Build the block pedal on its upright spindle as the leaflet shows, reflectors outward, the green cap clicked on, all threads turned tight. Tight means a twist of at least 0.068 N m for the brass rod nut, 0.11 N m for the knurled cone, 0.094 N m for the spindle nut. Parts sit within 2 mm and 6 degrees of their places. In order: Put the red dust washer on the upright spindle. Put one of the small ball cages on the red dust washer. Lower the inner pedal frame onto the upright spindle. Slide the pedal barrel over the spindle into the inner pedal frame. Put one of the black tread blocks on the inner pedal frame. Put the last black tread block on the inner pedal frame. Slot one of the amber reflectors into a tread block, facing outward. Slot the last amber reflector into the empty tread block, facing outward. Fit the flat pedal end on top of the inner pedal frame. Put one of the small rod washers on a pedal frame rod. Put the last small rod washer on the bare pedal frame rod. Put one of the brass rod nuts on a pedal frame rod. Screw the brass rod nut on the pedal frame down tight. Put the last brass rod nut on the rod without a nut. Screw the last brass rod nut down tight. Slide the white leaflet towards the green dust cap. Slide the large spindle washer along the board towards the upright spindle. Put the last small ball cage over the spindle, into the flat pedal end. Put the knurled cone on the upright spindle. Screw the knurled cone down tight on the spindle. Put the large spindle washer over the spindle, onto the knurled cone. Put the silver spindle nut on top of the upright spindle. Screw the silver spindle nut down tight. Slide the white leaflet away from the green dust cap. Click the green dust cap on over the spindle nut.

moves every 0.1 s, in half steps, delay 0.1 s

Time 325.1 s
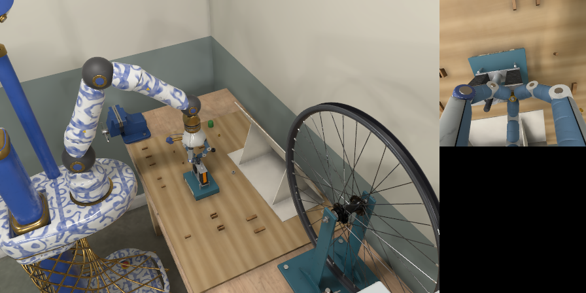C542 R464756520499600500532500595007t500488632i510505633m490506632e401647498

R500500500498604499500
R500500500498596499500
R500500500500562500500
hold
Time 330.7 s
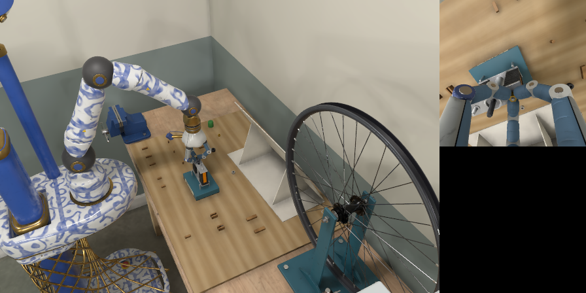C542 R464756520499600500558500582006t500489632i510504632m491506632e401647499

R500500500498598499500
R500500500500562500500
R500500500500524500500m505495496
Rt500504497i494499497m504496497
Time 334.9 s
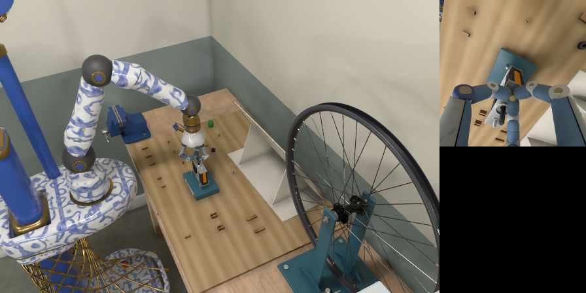C542 R464756520499600500592501540007t500488632i510505633m491506632e400647501

R500500500501416498500t500498500i502501500m498501500
R501500498502398501500t500497500i502501500m498502500
R500500500502394501500i502501500
R500500500500394500500i502501500
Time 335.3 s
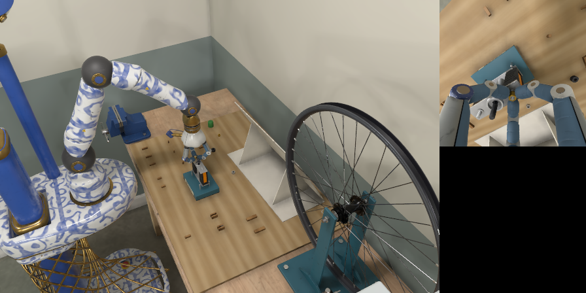C542 R463756520499600500553500585012t500485632i512506633m489508632e400647499

R500500500500402500500
R500500500500438500500t500501500
R500500500500476500500
Rt500500501
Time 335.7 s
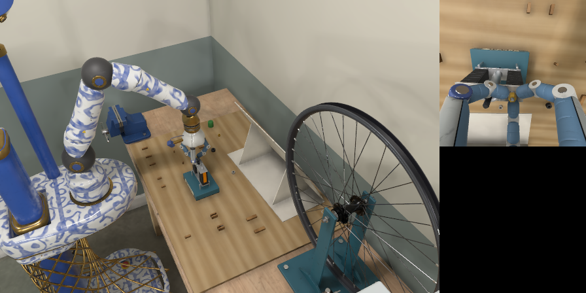C542 R463756520500600500500500600014t500485632i513507633m488508632e401647497

hold
Rt500502501i497499500m502498500
R503502499500504500500t500504501i495498500m504497500
R503502499500506500500m504497500
R502502501502508501500t500504501i495498500m499499500
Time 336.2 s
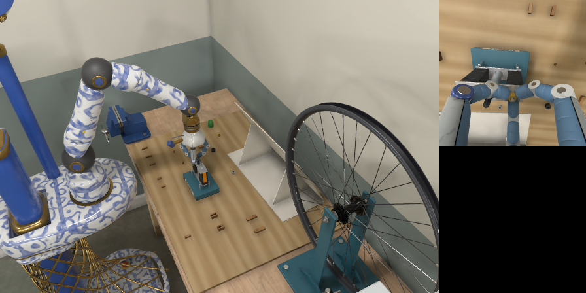C542 R463756520500600499500501600010t500488632i511506633m489507633e401647497

R502502501502514501500t500499500i499499499m501498499
R502502501500548500500t500502498i496498496m504497496
R502502501498584499500t500503496i494496494m508495494
R500500500500600500500t500505497i493497495
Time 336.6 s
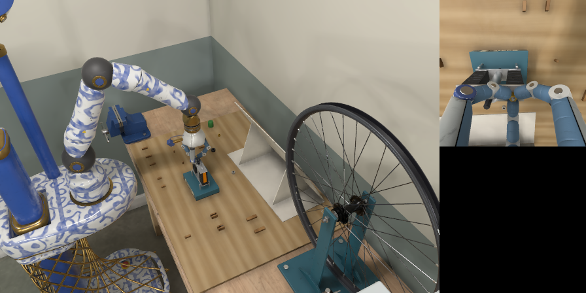C542 R464756520500600500524500597007t500489632i510505632m490506632e401647498

R500500500500604500500
R500500500500604500500
R500500500498596499500m507496496
R501500498498562499500
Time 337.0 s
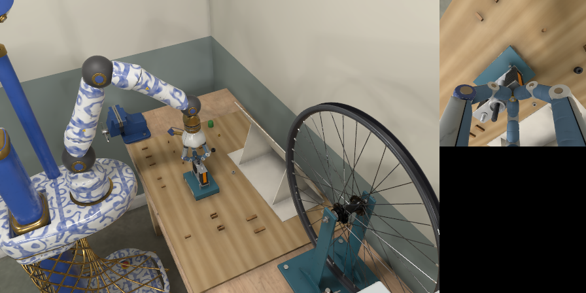C542 R464756520499600500579500562006t500489632i510505632m490506632e400647500

R501500498500524500500
hold
hold
R500500500500496500500t500503498i494498497m504496497
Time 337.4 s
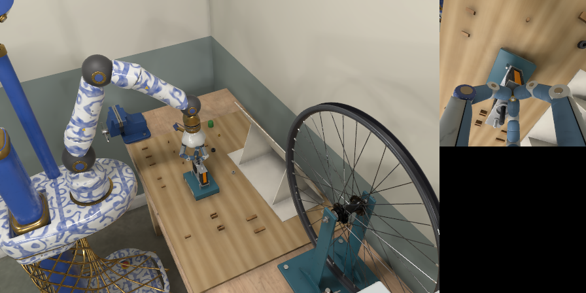C542 R464756520500600500593500538006t500489632i510505632m491507632e400647501

R500500500500488500500t500501499i498499499m502499499
R500500500500452500500t500499500i501500500m500501500
R500500500502416501500t500498500i501501500m499501500
R501500498502398501500t500498500i502501500m498502500
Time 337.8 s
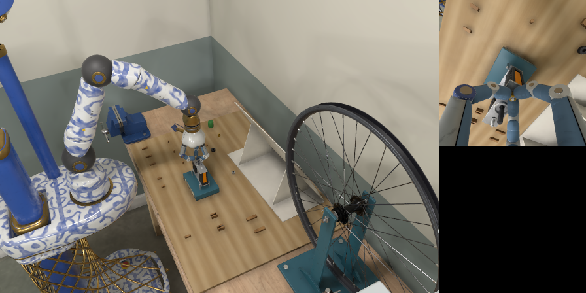C542 R464756520500600500586500552007t500489632i510505633m490507633e400647501

R501500498500396500500t500498500i502501500m498502500
R500500500500394500500t500498500i502501500m498502500
R500500500502400501500i502500500
R500500500500436500500m499500500
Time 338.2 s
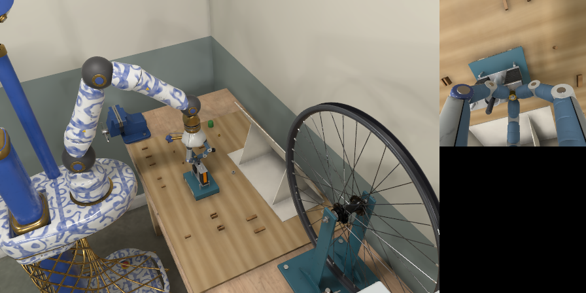C542 R464756520500600500518500598013t500485632i513507633m488509633e401647497

R500500500500476500500
R502502501
hold
hold
